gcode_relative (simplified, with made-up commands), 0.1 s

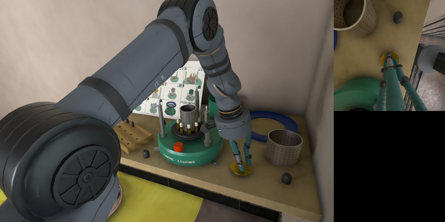R 664 -94 32, 9 -22 -97, -62 -78 12, 19. Base. Camera 117 -145 523, 77 45 -46, 45 -89 -11

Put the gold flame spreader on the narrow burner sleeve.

G91 G1 X1.0 Y0.5 Z12.9 A0.1 B-1.1 C0.5 S10.2
